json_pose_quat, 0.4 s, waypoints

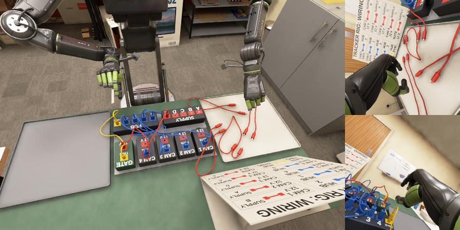R 497 -117 174, 87 6 -49, 50 -4 87, 19, tips 15 23 124, 15 70 125, 6 44 75, -10 40 66, -22 39 59. L 564 426 76, 17 39 -90, -92 40 0, 16, tips 17 -25 107, 17 -67 108, 6 -43 74, -10 -40 66, -21 -39 60. Base. Camera 918 -28 625, -54 16 -82, 21 98 5
{"right": {"position": [0.497, -0.117, 0.174], "rotation": [0.331, 0.613, 0.609, 0.379], "gripper": 0.019, "thumb": [0.015, 0.023, 0.124], "index": [0.015, 0.070, 0.125], "middle": [0.006, 0.044, 0.075], "ring": [-0.010, 0.040, 0.066], "little": [-0.022, 0.039, 0.059]}, "left": {"position": [0.564, 0.426, 0.076], "rotation": [0.182, -0.534, 0.817, 0.121], "gripper": 0.016, "thumb": [0.017, -0.025, 0.107], "index": [0.017, -0.067, 0.108], "middle": [0.006, -0.043, 0.074], "ring": [-0.010, -0.040, 0.066], "little": [-0.021, -0.039, 0.060]}, "base": [0.000, 0.000, 0.000]}

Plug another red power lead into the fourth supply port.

{"right": {"rotation": [0.330, 0.613, 0.609, 0.379], "middle": [0.006, 0.043, 0.075], "ring": [-0.010, 0.040, 0.065], "little": [-0.022, 0.039, 0.060]}, "left": {"position": [0.560, 0.422, 0.008], "rotation": [0.357, -0.495, 0.758, 0.231], "gripper": 0.014, "thumb": [0.018, -0.027, 0.106], "index": [0.017, -0.067, 0.107], "little": [-0.021, -0.039, 0.059]}}
